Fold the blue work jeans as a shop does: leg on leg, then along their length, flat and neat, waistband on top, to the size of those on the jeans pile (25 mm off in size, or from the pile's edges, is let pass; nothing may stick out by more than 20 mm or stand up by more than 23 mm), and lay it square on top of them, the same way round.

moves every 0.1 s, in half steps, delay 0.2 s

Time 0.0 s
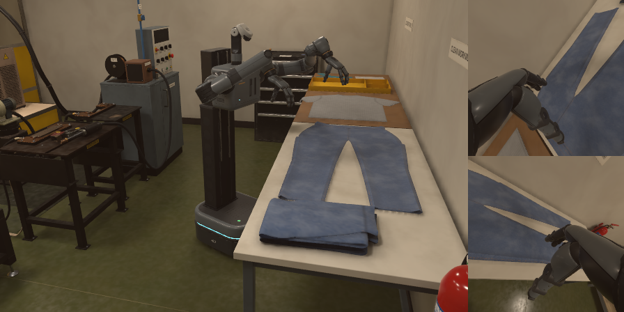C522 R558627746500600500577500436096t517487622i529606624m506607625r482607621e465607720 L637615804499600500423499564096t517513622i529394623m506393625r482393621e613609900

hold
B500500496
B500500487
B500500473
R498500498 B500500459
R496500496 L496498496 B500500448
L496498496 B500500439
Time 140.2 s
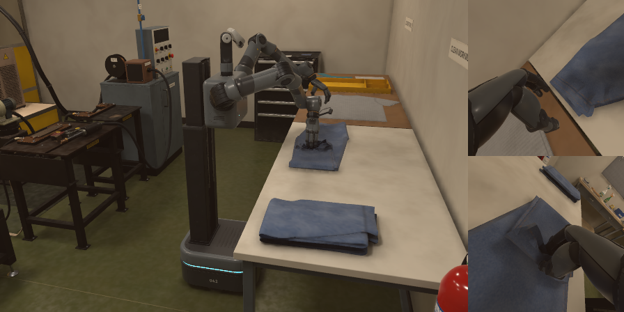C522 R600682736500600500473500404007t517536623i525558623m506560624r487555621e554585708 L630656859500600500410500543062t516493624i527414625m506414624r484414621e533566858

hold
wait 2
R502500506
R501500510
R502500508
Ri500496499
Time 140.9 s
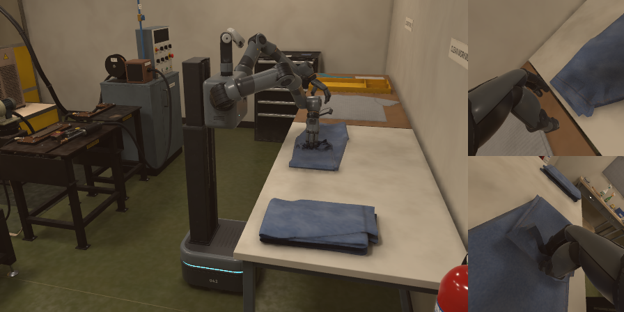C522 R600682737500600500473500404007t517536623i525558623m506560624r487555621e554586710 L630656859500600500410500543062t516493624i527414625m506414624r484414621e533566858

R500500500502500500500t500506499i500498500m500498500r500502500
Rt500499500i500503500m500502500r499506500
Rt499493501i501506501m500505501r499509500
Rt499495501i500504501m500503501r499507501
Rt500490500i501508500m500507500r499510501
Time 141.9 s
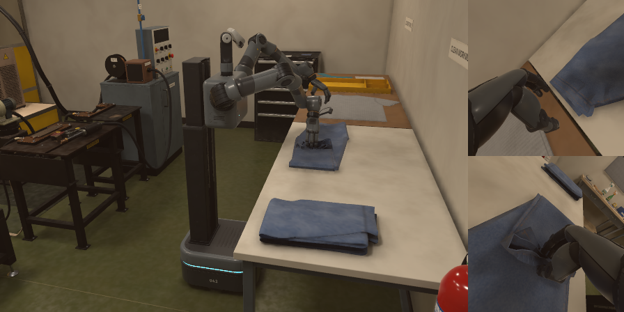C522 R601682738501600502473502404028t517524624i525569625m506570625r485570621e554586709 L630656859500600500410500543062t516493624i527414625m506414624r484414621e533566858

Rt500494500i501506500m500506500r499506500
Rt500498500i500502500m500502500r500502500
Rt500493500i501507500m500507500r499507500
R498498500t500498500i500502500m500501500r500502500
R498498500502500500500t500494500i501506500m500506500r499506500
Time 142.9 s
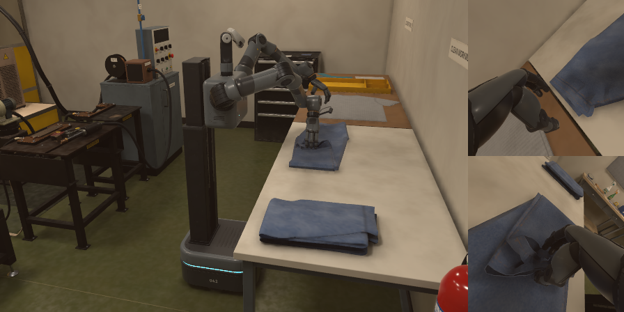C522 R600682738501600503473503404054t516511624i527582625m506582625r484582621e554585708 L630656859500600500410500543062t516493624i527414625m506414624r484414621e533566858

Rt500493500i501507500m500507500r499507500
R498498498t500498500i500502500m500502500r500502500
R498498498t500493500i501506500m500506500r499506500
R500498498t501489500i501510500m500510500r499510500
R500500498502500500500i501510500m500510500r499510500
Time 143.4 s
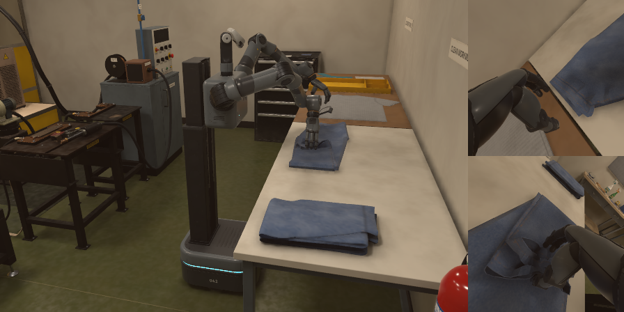C522 R600681737501600504473505404066t516506624i527588625m506588625r484588621e553584707 L630656859500600500410500543062t516493624i527414625m506414624r484414621e533566858

hold
Rt500498500
hold
hold
hold
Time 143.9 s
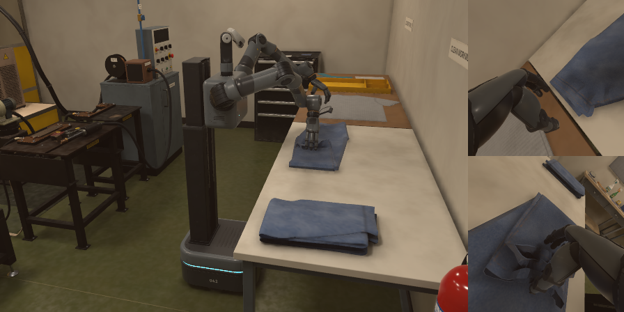C522 R600681737501600505473505404088t517494624i528599625m506599625r483599621e553584706 L630656859500600500410500543062t516493624i527414625m506414624r484414621e533566858

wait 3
R500496500508500498500
R502492500516498497500
R502492500518498495500e494480472
R502494502518498495500e492480473
R502494504518498495500
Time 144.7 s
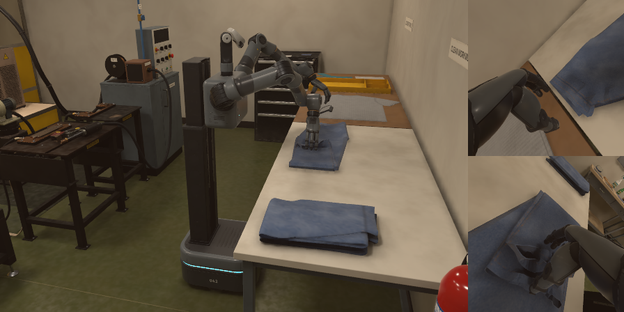C522 R601680738504599514475515404088t517494624i528599625m506599625r483599621e552581702 L630656859500600500410500543062t516493624i527414625m506414624r484414621e533566858

R502496506520498495500
R504498508520498495500
R504498508518498495500
R502498508510496497500
R503500512504494500500
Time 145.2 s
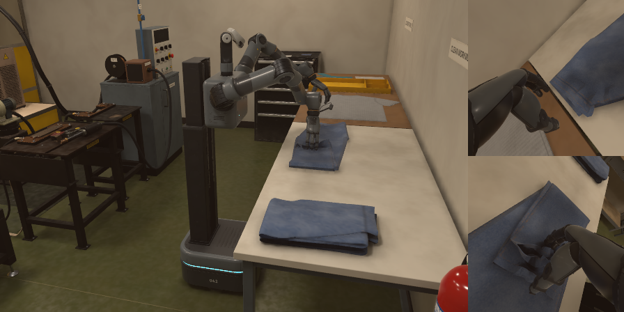C522 R602679740508594532477533408088t517494624i528599625m506599625r483599621e551579694 L630656859500600500410500543062t516493624i527414625m506414624r484414621e533566858

R505502518500494500500
R505502522500496500500
R507500522500496500500
R507500524500494500500
R507500524500494500500
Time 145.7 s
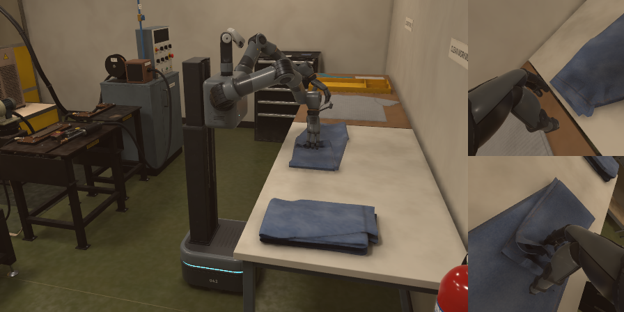C522 R603679745506594534482534408088t517494624i528599625m506599625r483599621e552580696 L630656859500600500410500543062t516493624i527414625m506414624r484414621e533566858

R507502524500494500500
R507502524500494500500
R507500524500494500500
R507500522500494500500
R505502522
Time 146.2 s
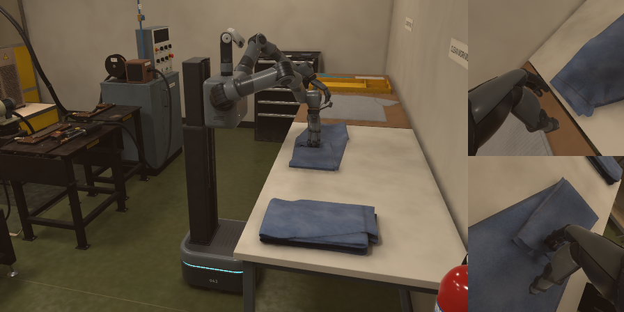C522 R605680752504594534487534407088t517494624i528599625m506599625r483599621e553583701 L630656859500600500410500543062t516493624i527414625m506414624r484414621e533566858

R505502522500496498500
R507500520500494498500
R505500520502494500500e501502518
R505500522502494500500
R505500522500494500500
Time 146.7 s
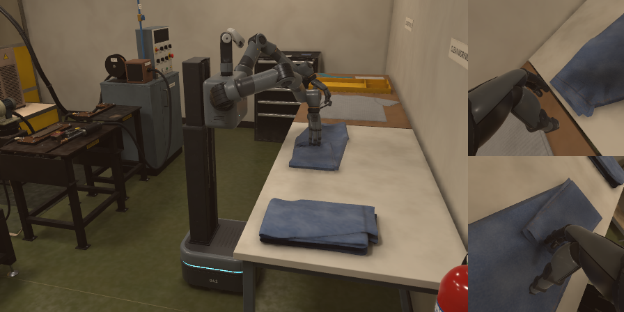C522 R606680757503594534492534406089t517494624i528599625m506599625r483599621e554585706 L630656859500600500410500543062t516493624i527414625m506414624r484414621e533566858

R505500520500494500500
R505502520500494500500
R505500520
R501500512500498500500
hold
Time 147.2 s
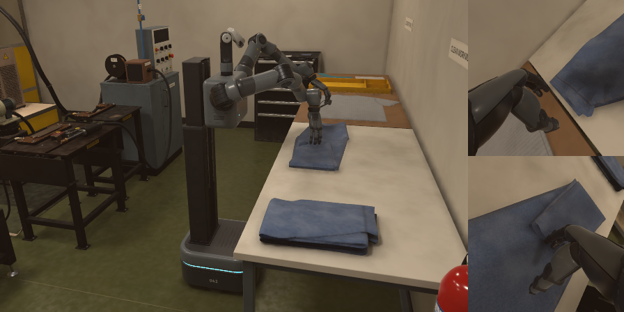C522 R608680763501594534496534406089t517494624i528599625m506599625r483599621e554588710 L630656859500600500410500543062t516493624i527414625m506414624r484414621e533566858

hold
hold
R500500500
R500494500
R498484498
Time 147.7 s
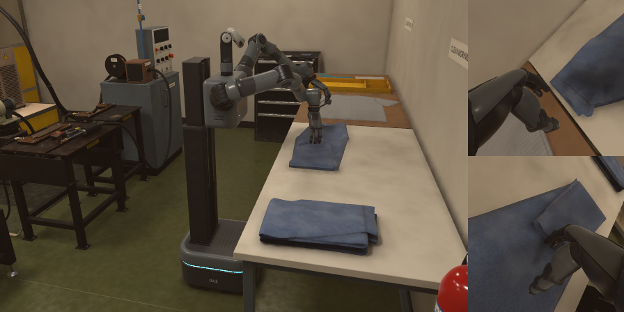C522 R608680764501594534497534406089t517494624i528599625m506599625r483599621e554588711 L630656859500600500410500543062t516493624i527414625m506414624r484414621e533566858

R496474494
R497468490
R497466490
R497466488
R495470484502498500500t500501500i500499500r500497500
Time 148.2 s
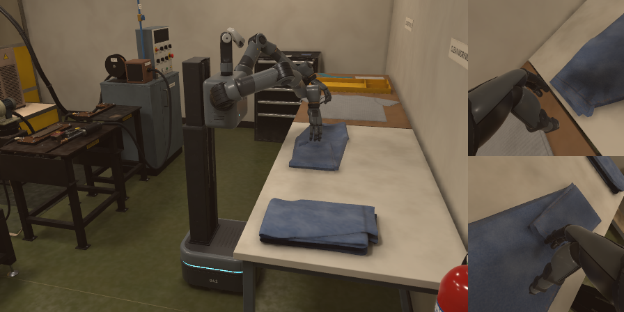C522 R607673762501594534497534406089t517494624i528599625m506599625r483599621e553584708 L630656859500600500410500543062t516493624i527414625m506414624r484414621e533566858

R493474478t500506501i500497501m500499500r500499500
R492474469502496500500t500501500i500499500m500500499e488470471
R492474459t500503501i500498501m500499500
R491474449502496500500t500499499i500500499m500499500r500499500
R487474441t500501500i500499500
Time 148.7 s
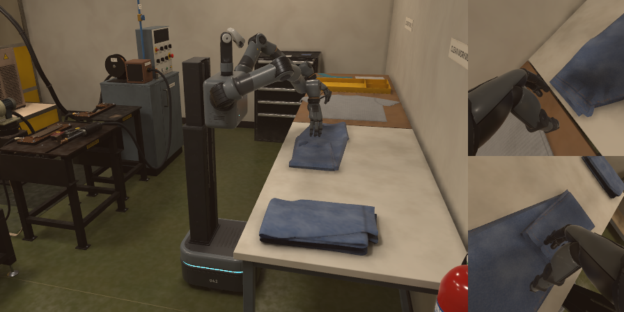C522 R605666755500594535499535406084t517497624i528597625m506599624r483598621e550576700 L630656859500600500410500543062t516493624i527414625m506414624r484414621e533566858

R486474433502496500500t500498499i500501499m500498500
R486474427t500499500i500499500m500499500
R484474423502498502500t500504500i500497500m500498500r500499500
R483476419502496502500t500499500i500499500m500499500e462474438
R483476413t500503500i500498500m500498500r500498500
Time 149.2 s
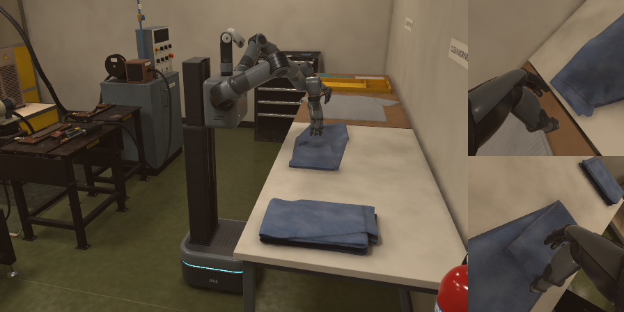C522 R602658737499593537502537407082t517498624i528595625m506597625r483597621e544570683 L630656859500600500410500543062t516493624i527414625m506414624r484414621e533566858

R481476411500496500500t500499499i500501500m500499500r500499500
R481478409502496500500t500501500i500499500r500499500
R483480409t500505500i500496500m500498500r500499500
R483480409500498500500t500501500i500501500m500499500r500498500e447494443
R483480411500496500500t500504500i500499500m500498500e445496447
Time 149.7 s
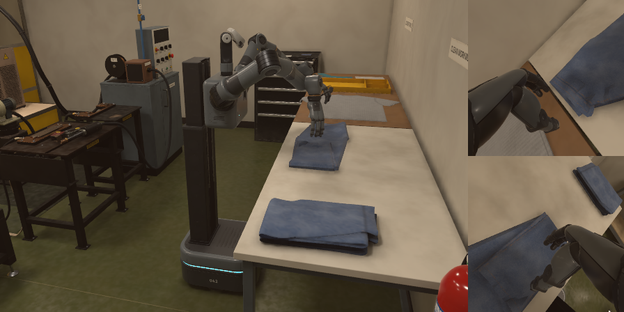C522 R597653713498592539505539408077t517500624i528593625m506595625r483595621e530566664 L630656859500600500410500543062t516493624i527414625m506414624r484414621e533566858

R481482415502496502500t500499500i500500499e445502451
R483486415502496502500t500502500i500498500e447506455
R485488419t500499500m500499500r500499500
R486488425500498500500
R486490433502496500500t500499500i500499500r500498500
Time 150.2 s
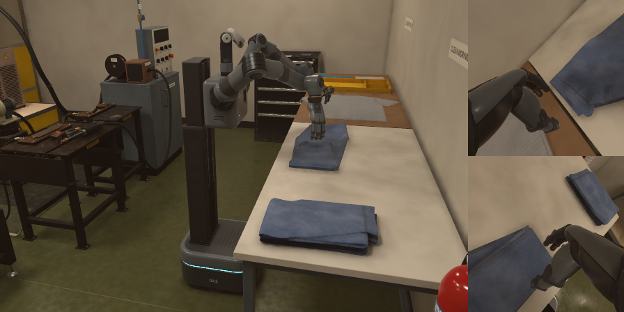C522 R592648689496591541508541409074t517502624i528592625m506593625r483593621e515566651 L630656859500600500410500543062t516493624i527414625m506414624r484414621e533566858

R487490441502496500500t500504500i500497500m500499500
R491494455t500499500i500500499
R497498478t500504500i500498500m500498500
R500500496t500499499i500501500m500499500
hold
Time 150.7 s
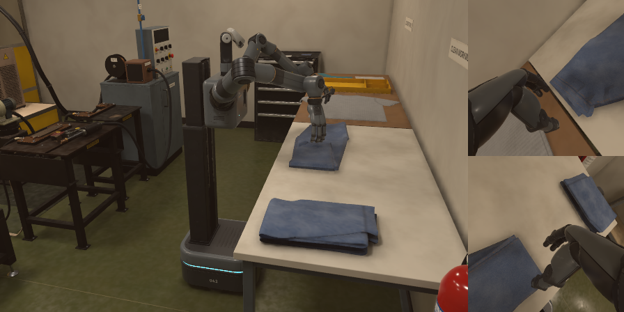C522 R589646676495591542510542410072t517503624i528590624m506591625r483591621e507569644 L630656859500600500410500543062t516493624i527414625m506414624r484414621e533566858

hold
Ri500501500
B500500499
B500500491
B500500475
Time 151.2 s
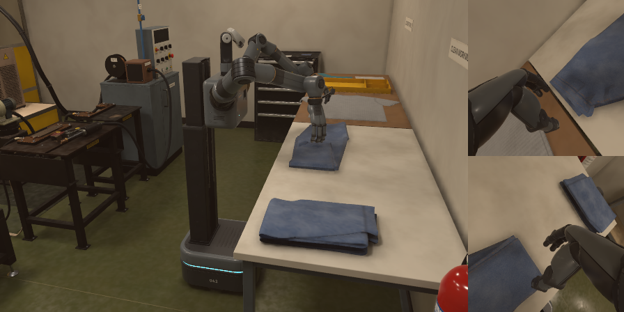C522 R589646676495591542510542410072t517502623i528591625m506591625r483591621e507569644 L630656859500600500410500543062t516493624i527414625m506414624r484414621e533566858

R498500498 L500500496 B500500457
L500498494500502500500 B500500443
R498502494 L500496494 B500500435
L500498496 B500500433
R498500500 B500500435
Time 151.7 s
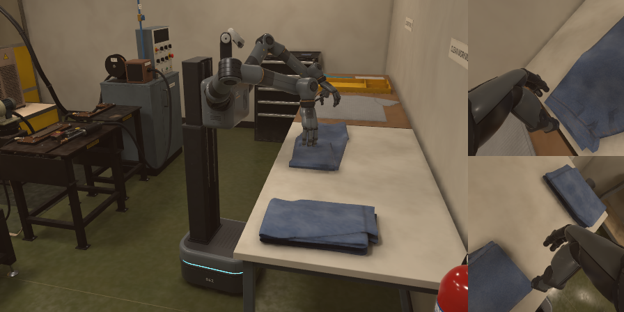C522 R574646659502591542495542409072t517502623i528591625m506591625r483591621e488569641 L644656833500600500418500557062t516493624i527414625m506414624r484414621e548566848

B500500444
B500500457
R502498502 L500500502 B500500473
L500500504
R504498504 L500502508
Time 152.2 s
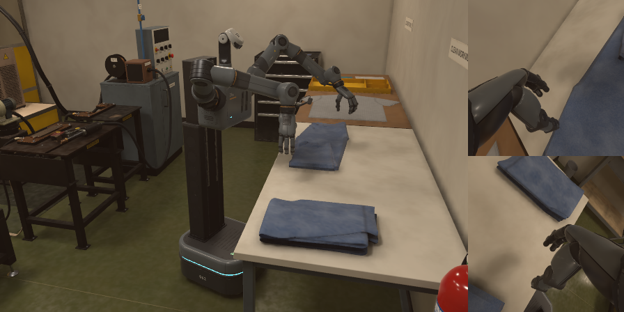C522 R553646642510591541478542412072t517502623i528591625m506591625r483591621e465569641 L655656799500600500431500572062t516493624i527414625m506414624r484414621e564566832

hold
hold
L500498498
hold
hold
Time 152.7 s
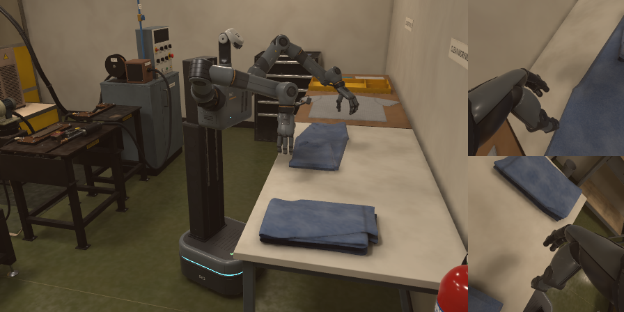C522 R553646642510591541478542412072t517502623i528591625m506591625r483591621e466569641 L655656801500600500430500572062t516493624i527414625m506414624r484414621e563566833

hold
hold
L498500500502504498500
L496498502504510496500
L492496504508520494500
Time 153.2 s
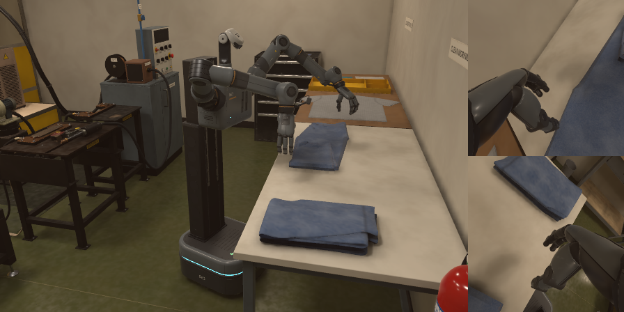C522 R553646642510591541478542412072t517502623i528591625m506591625r483591621e466569641 L655656801500600500431500573062t516493624i527414625m506414624r484414621e563566833

L488496507513530491500
L485496511517538487500
L481498513521548483500e489506519
L479498515525558481500e487508523
L479498519527566480500e489508521
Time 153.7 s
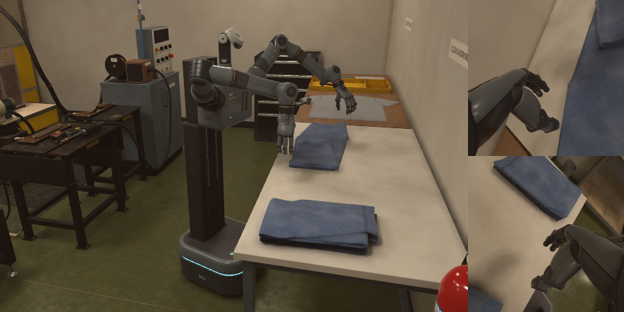C522 R553646642510591541478542412072t517502623i528591625m506591625r483591621e465569641 L652655803513598512457495590062t516493624i527414625m506414624r484414621e561566835

L477500523531574480500e489508521
L477504525533582478500e489512523
L479506525535588478500e489514523
L480508527537594478500e489518523
L480510529537598478500e491520523
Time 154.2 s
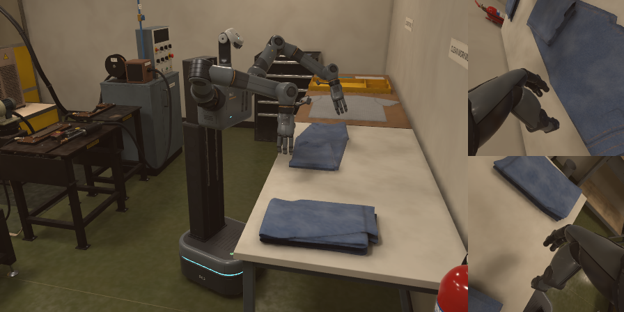C522 R553646642510591541478542412072t517502623i528591625m506591625r483591621e465569641 L647655809545587518523469592062t516493624i527414625m506414624r484414621e557569842

L482514527539602480500e493520524
L485514525541604482500e497522522
L489516525541606486500e499526520
L491516525541606492500e501526518
L493516526542604496500e505526514
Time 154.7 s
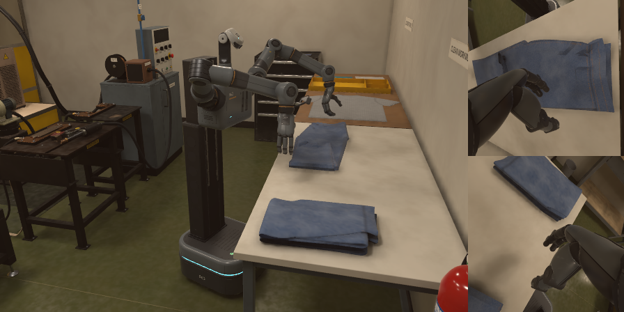C522 R553646642510591541478542412072t517502623i528591625m506591625r483591621e465569641 L643658815566574490575436520062t516493624i527414625m506414624r484414621e555575848

L495514526542602498500e507526512
L497514526542598502500e507526510
L500510526542592506500e510522509
L502506526542586508500e512520505
L504500526541578510500e512518503
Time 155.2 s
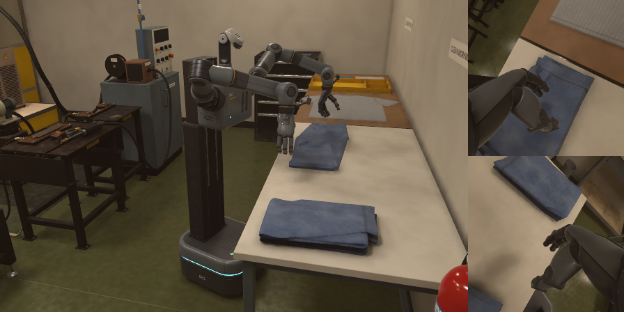C522 R553646642510591541478542412072t517502623i528591625m506591625r483591621e465569641 L641662822542584465549447431062t516493624i527414625m506414624r484414621e557581851

L506498526541570512500e512516501
L509492525539562514500e512514501
L509490525535554514500e512512499
L511488523531544512500e510510499
L509488521529536512500e508508498
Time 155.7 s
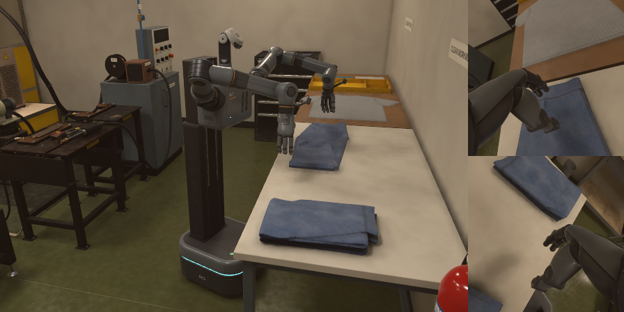C522 R553646642510591541478542412072t517502623i528591625m506591625r483591621e465569641 L642661829512597481497481402062t516493624i527414625m506414624r484414621e559585852

L509488515523528509500e510506497
L507490510518522507500
L506492508512514505500
L502496504508506502500
hold
